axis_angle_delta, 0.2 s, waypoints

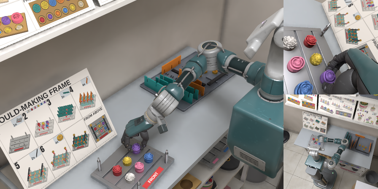R 432 174 52, 0 -1 -100, 70 71 0, 23, tips 16 28 124, 23 65 126, 7 67 124, -10 43 56, -22 42 51. Base. Camera -220 868 1034, 53 -59 -61, -75 -66 -1

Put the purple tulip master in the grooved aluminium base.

position: 0.0 0.0 -0.1; gripper: 0.9; thumb: 0.2 0.4 -0.1; index: -0.1 -0.5 -0.1; middle: -0.1 0.1 0.0; ring: 0.0 -0.1 0.2; little: 0.1 -0.1 0.2
base: 0.0 0.0 0.0
